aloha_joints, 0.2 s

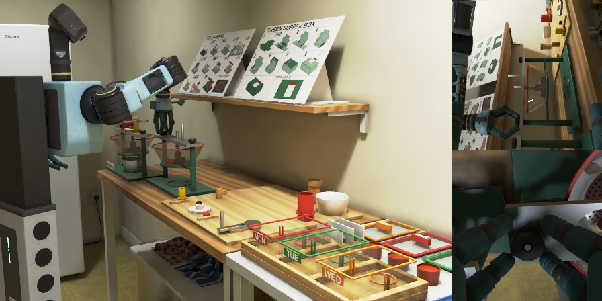R joints 112 2 -108 64 -62 85 -9, 512 29 207, 0 0 -100, -39 -92 0, 22, tips 19 -19 131, 19 19 131, -19 19 131, -19 -19 131. L joints 72 129 -128 131 -13 76 40, 164 236 155, 21 -98 3, 3 -3 -100, 112, tips 19 66 131, 19 -66 131, -19 -66 131, -19 66 131. Torso joints 717. Base. Camera -824 -1454 448, 75 65 -16, 65 -76 -1
[1.251, 2.259, -2.242, 2.278, -0.227, 1.328, 0.691, 1.00, 0.019, 0.066, 0.131, 0.019, -0.066, 0.131, -0.019, -0.066, 0.131, -0.019, 0.066, 0.131, 1.960, 0.027, -1.888, 1.121, -1.089, 1.485, -0.158, 0.19, 0.019, -0.019, 0.131, 0.019, 0.019, 0.131, -0.019, 0.019, 0.131, -0.019, -0.019, 0.131, 0.717, 0.000, 0.000, 0.000]

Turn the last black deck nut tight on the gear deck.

[1.251, 2.259, -2.243, 2.277, -0.227, 1.327, 0.690, 1.00, 0.019, 0.066, 0.131, 0.019, -0.066, 0.131, -0.019, -0.066, 0.131, -0.019, 0.066, 0.131, 1.942, 0.029, -1.862, 1.115, -1.117, 1.501, -0.563, 0.11, 0.019, -0.014, 0.131, 0.019, 0.014, 0.131, -0.019, 0.013, 0.131, -0.019, -0.014, 0.131, 0.718, 0.000, 0.000, 0.000]
